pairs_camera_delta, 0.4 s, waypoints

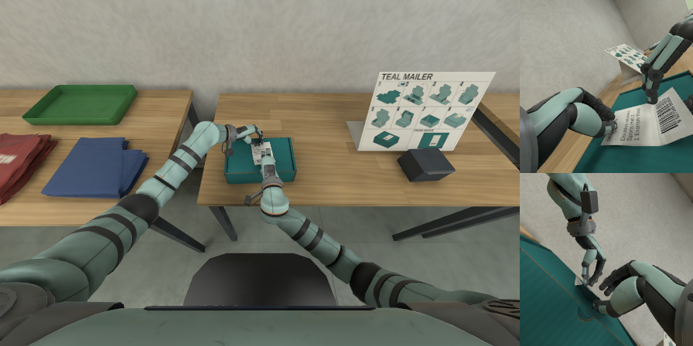R 18 -49 618, -4 -31 95, -3 -95 -31, 18, tips 13 22 104, 17 54 105, 3 53 106. L -3 -116 668, 51 42 75, -67 74 3, 2, tips 13 -34 104, 17 -48 105, 4 -47 105. Base. Head 0 52. Camera 596, 0 -54 -84

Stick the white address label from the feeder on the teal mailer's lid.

R: position x=+0 y=+6 z=-20 rotation rx=-0.1 ry=+0.0 rz=+0.0 grip=-1 thumb thumb_x=+1 thumb_y=+2 thumb_z=+1 index index_x=-1 index_y=+0 index_z=+0 middle middle_x=+0 middle_y=+0 middle_z=+0 | L: position x=+0 y=+4 z=+6 rotation rx=-0.3 ry=-0.2 rz=+0.2 grip=+22 thumb thumb_x=-5 thumb_y=+22 thumb_z=+3 index index_x=+0 index_y=+0 index_z=+0 middle middle_x=+0 middle_y=+0 middle_z=+0 | base forward=+0 left=+0 turn_left=+0.0
